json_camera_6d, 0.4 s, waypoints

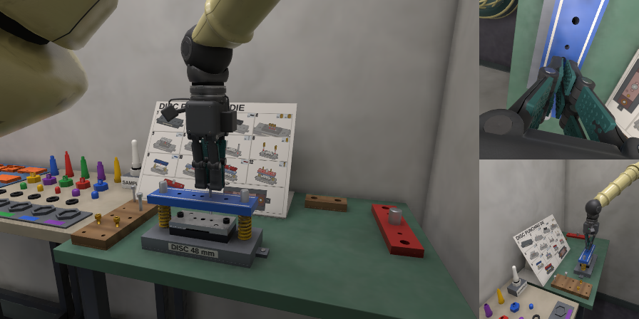R -56 38 561, 0 97 24, 29 -23 93, 4. Base. Camera 1114, 0 -97 -24
{"arm": {"position": [-0.056, 0.038, 0.561], "rotation": [-0.956, -0.074, 0.282, 0.292, -0.230, 0.928], "gripper": 0.004}, "base": [0.000, 0.000, 0.000]}

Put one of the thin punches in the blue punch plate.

{"arm": {"position": [-0.056, 0.048, 0.563], "rotation": [-0.956, -0.074, 0.282, 0.292, -0.230, 0.928], "gripper": 0.000}, "base": [0.000, 0.000, 0.000]}
